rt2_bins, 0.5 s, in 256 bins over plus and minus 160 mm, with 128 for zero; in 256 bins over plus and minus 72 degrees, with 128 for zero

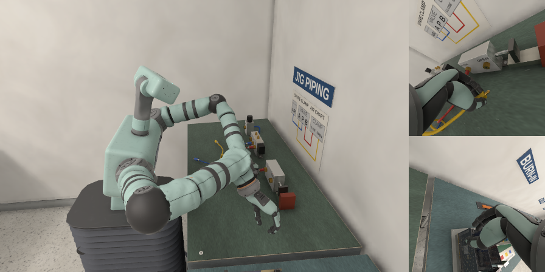R 491 -365 214, -1 0 -100, 71 -70 0, 25, tips 13 20 105, 17 58 105, 3 58 105. L 546 40 72, -1 0 -100, -67 -74 0, 10, tips 13 -27 104, 18 -49 105, 3 -50 105. Base. Camera 316 -907 781, 2 90 -44, 100 -5 -5

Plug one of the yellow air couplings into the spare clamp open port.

0 128 128 128 128 128 128 178 128 128 128 128 128 128 128 128 128 141 140 121 129 128 183 255 128 128 128 128 128 128 128 128 128 128 128 128
